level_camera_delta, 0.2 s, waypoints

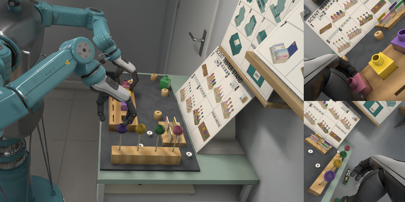R -40 504 712, 0 100 1, 100 0 -3, 50, tips 15 15 124, 24 79 125, 6 80 125. L -31 650 1178, 0 100 0, -99 0 -11, 36, tips 15 -20 124, 24 -71 126, 6 -71 125. Base. Camera 715, 7 52 85, 99 -13 0

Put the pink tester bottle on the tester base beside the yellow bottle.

R500500500500500500501t500499500i500499500m500500500 L500501500500500500504t500502500i500497500m500497500
